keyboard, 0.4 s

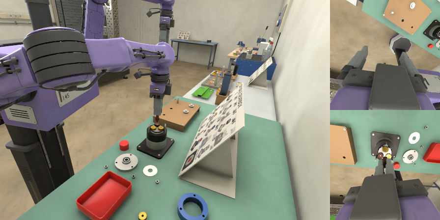R -7 316 595, 0 100 0, -18 0 -98, 10. L 4 104 1008, 0 100 0, -17 0 -99, 94. Base. Camera 488, 3 46 89, 100 -7 0

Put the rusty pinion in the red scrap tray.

R> a34 f9 s66 e5 x10
